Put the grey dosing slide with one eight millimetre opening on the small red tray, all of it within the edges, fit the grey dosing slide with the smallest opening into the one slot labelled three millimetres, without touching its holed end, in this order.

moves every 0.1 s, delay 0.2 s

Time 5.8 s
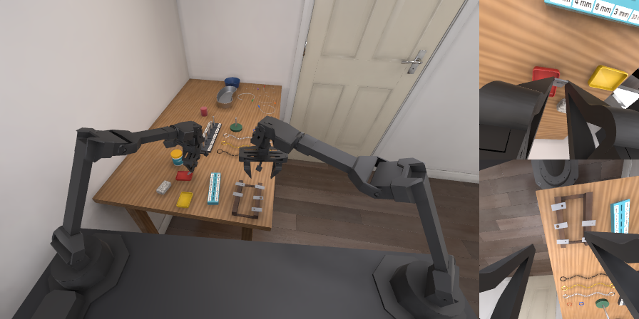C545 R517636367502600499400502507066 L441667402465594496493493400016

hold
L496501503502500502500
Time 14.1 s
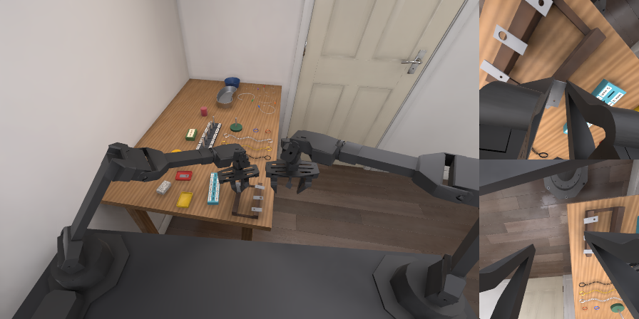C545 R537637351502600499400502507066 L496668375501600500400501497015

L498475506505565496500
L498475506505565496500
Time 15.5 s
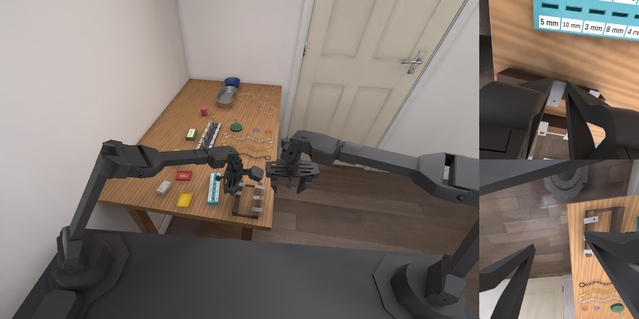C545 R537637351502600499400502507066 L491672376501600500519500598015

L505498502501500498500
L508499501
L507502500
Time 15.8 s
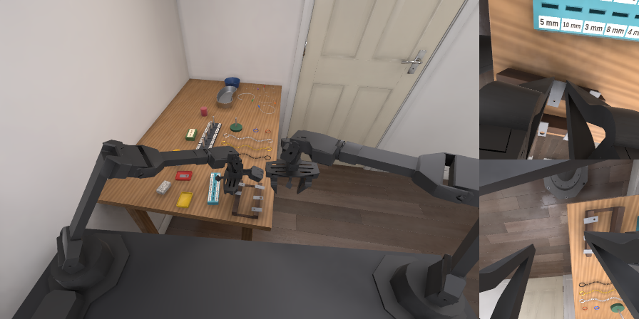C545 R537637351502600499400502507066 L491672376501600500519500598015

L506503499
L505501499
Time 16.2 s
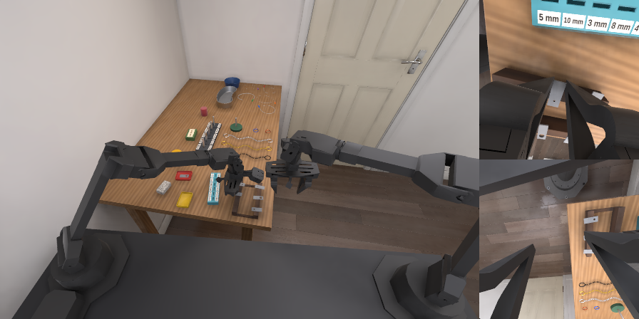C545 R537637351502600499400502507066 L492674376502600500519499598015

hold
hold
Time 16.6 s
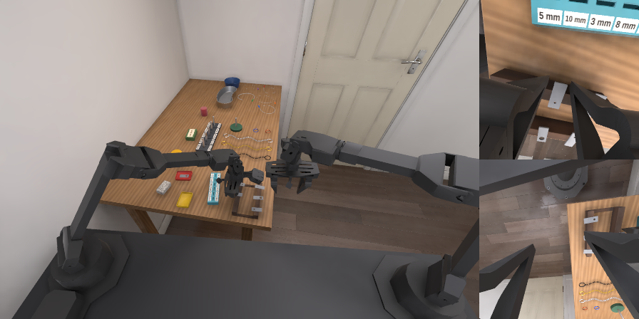C545 R537637351502600499400502507066 L492675376502600499519500598028

L504480503496504492500
L505468504490507483500
L503464507483509470500
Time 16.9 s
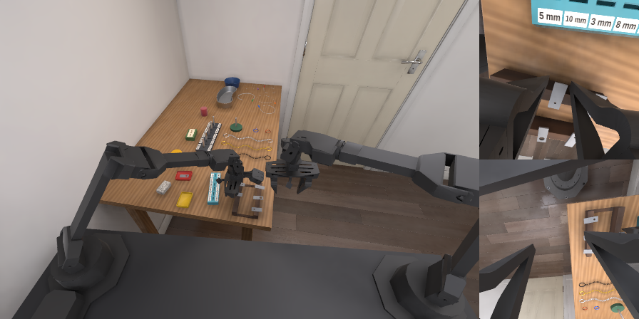C545 R537637351502600499400502507066 L492675375502600498520501598028

L502463509480508458500
L502465510485502449500
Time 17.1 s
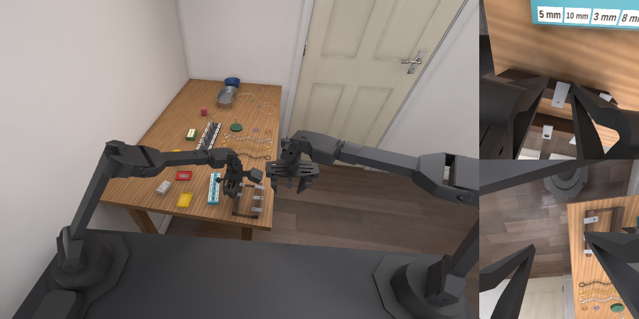C545 R537637351502600499400502507066 L492674375512599487527509596028

L501470510493494447500
L500471510503485452500
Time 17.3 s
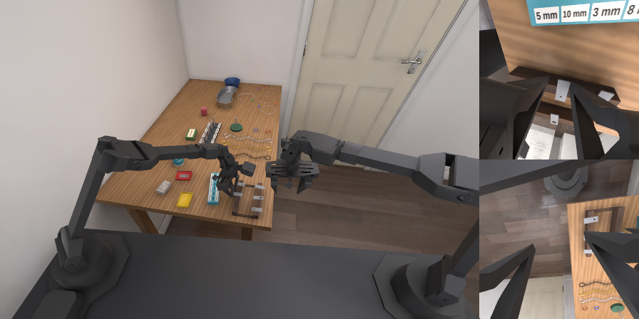C545 R537637351502600499400502507066 L492672375533591474535514593028

L499472510509479460500
L498474509509480474500
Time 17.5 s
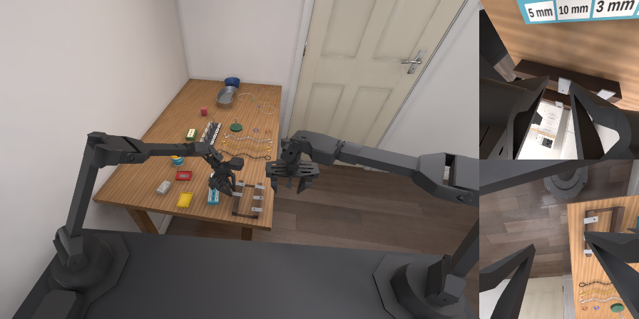C545 R537637351502600499400502507066 L492671375557577473534507594028

L499477508
hold
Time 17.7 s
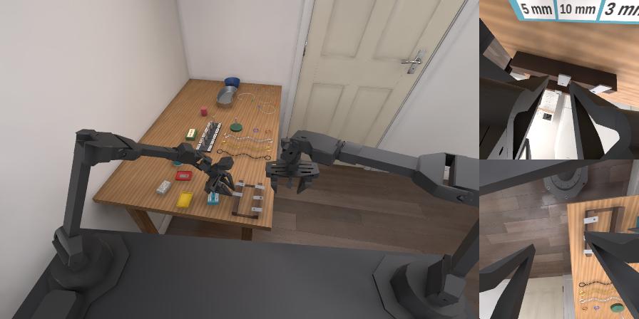C545 R537637351502600499400502507066 L491670376572568483525498597028

hold
hold
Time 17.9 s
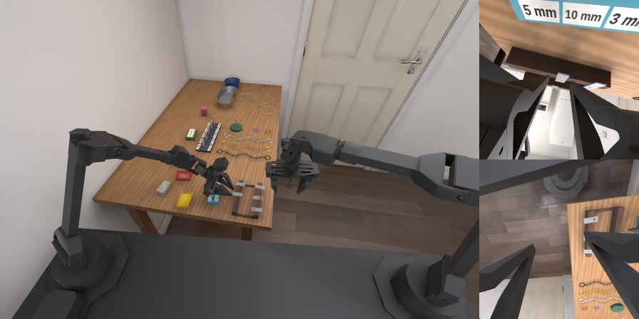C545 R537637351502600499400502507066 L490670376574566488519497598028

hold
hold
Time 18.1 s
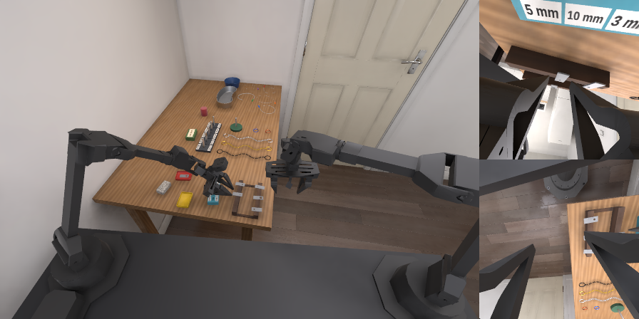C545 R537637351502600499400502507066 L490670376575565488518497598028

L506491506503499497497
L510501505502499498500
L511505505
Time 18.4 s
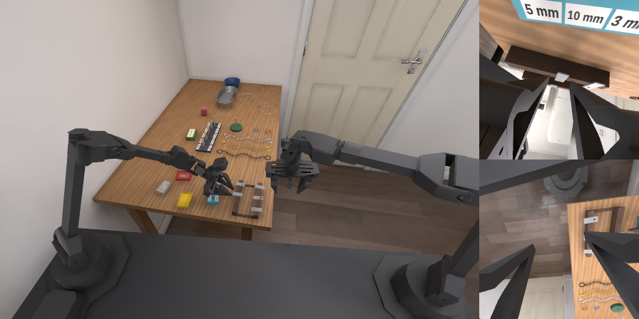C545 R537637351502600499400502507066 L491670376575565488518497598026

L510507503
L508502503
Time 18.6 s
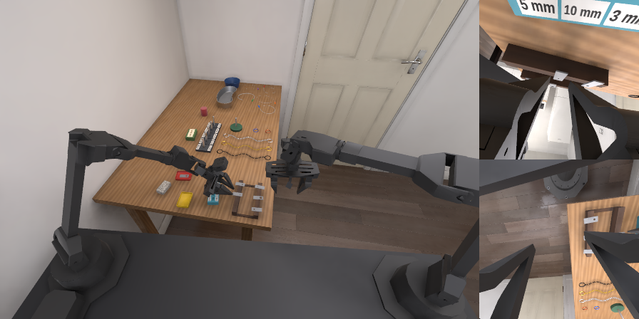C545 R537637351502600499400502507066 L492672377575565489517496598025

hold
hold
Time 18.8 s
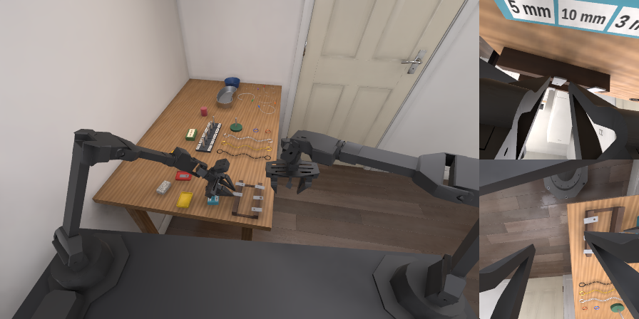C545 R537637351502600499400502507066 L492673377575565489517497598025

hold
hold
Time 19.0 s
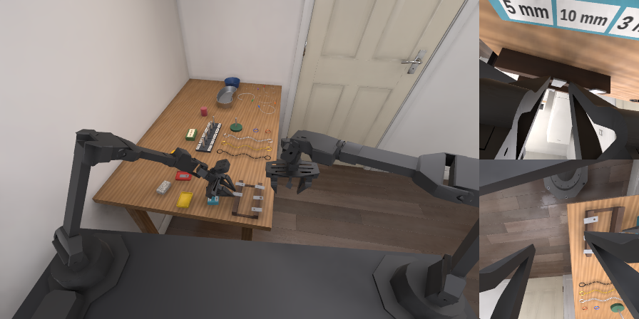C545 R537637351502600499400502507066 L492673377575565489517497598025

hold
hold
L505494503501499498483
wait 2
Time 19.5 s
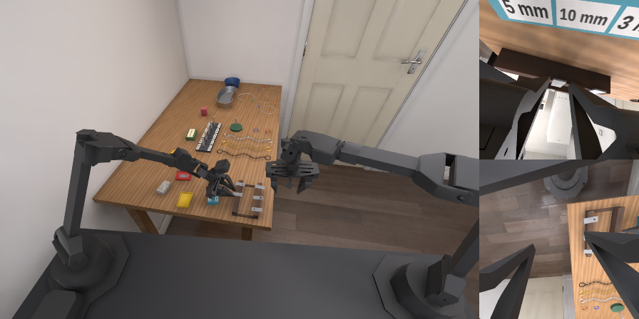C545 R537637351502600499400502507066 L492673377575565489517497598023

L503495503501500499500
hold
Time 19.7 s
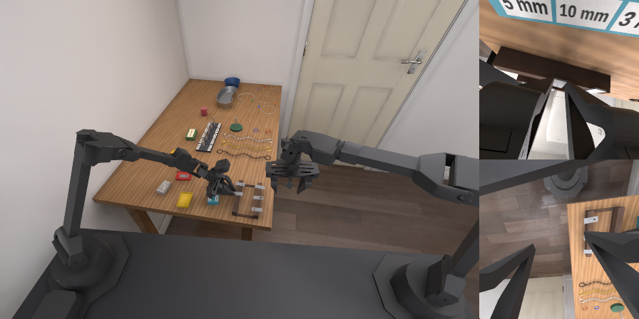C545 R537637351502600499400502507066 L493673377576565489517497599015

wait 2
L505480504503500498500
L506466505503501497500
L502459506500507499500
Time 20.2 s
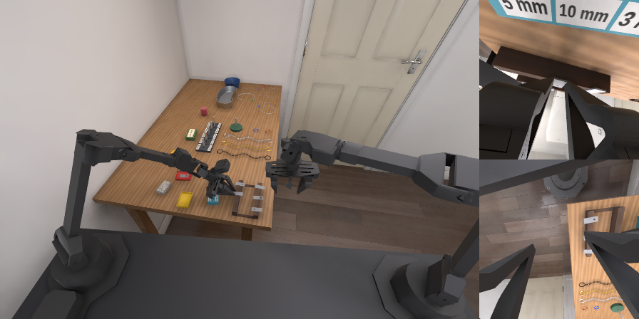C545 R537637351502600499400502507066 L493673377575565489517497599015

L498453508495515503500
L491454511490524513500
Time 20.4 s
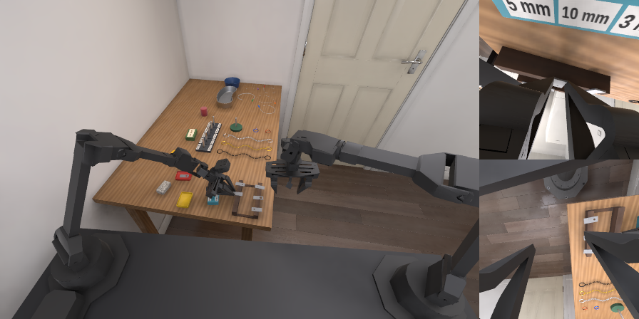C545 R537637351502600499400502507066 L493670376574566485520500598015

L483459513488530526500
L477473511490530541500
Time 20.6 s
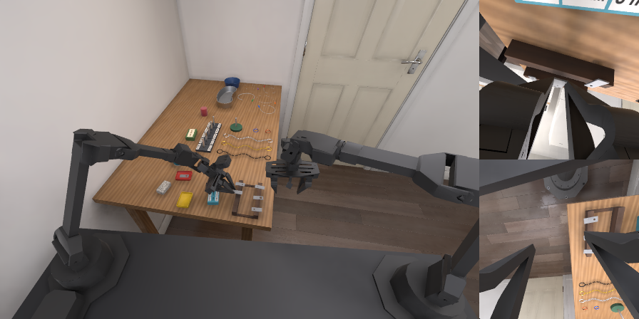C545 R537637351502600499400502507066 L492663377567568471532508594015

L473484510496525552500
L474488510505516558500
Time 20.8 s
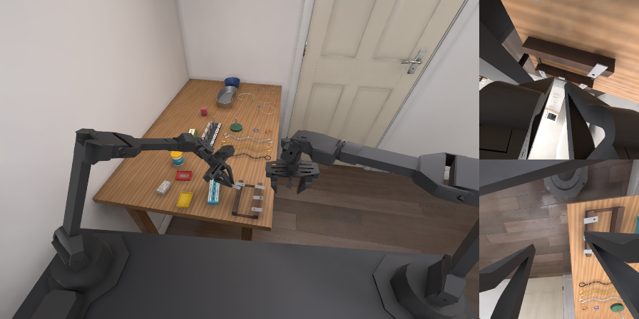C545 R537637351502600499400502507066 L488660379545578457543524587015

L477490509514508560500
L479491509523499557500
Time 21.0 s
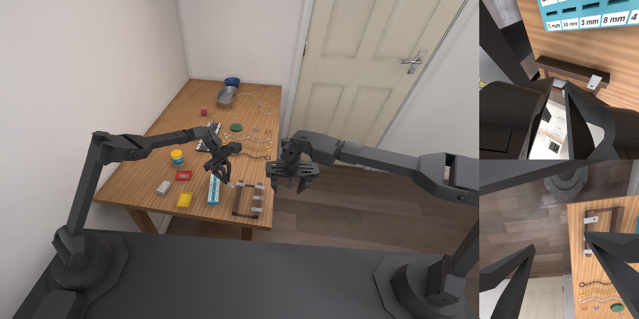C545 R537637351502600499400502507066 L483659380514588455541536584015

L480493508530493554500
L479496508536488550500
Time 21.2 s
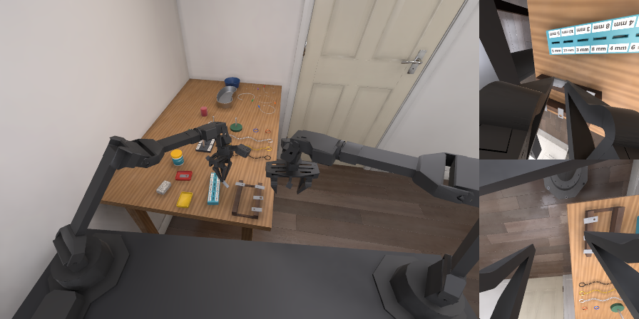C545 R537637351502600499400502507066 L480659381491592462532539586015

L478500507539486545500
L479505507537487535500
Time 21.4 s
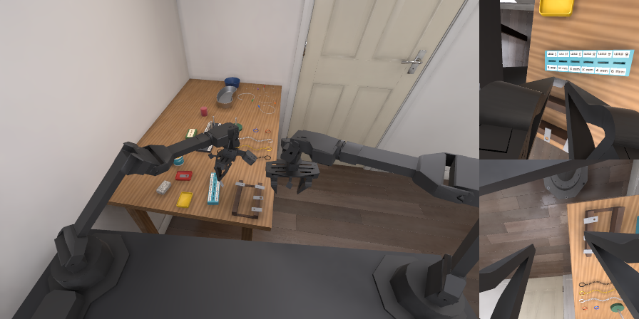C545 R537637351502600499400502507066 L477659382466591477516530594015

L482509507531490524500
L486512505520494514500
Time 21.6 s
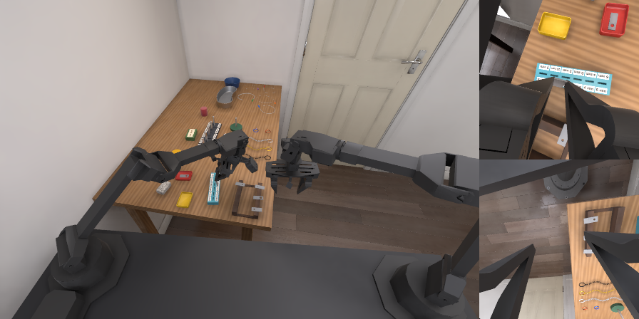C545 R537637351502600499400502507066 L473660383448585492504512599015

L493512503
hold
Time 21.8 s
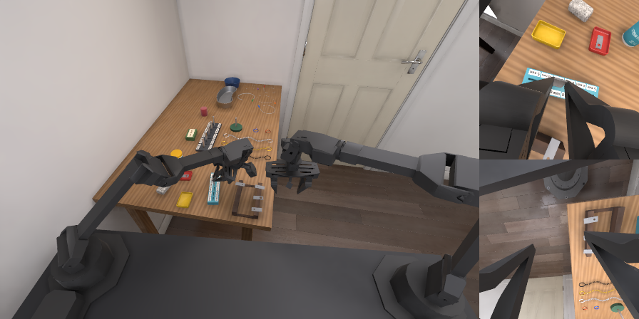C545 R537637351502600499400502507066 L470662384439579500498498600015

L500503500
L501499500501500500500
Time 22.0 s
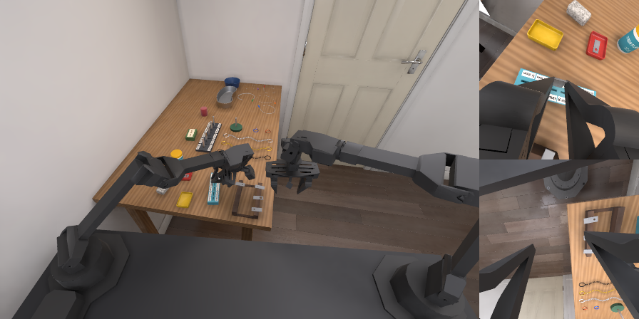C545 R537637351502600499400502507066 L470664384437578502498495600015

hold
hold
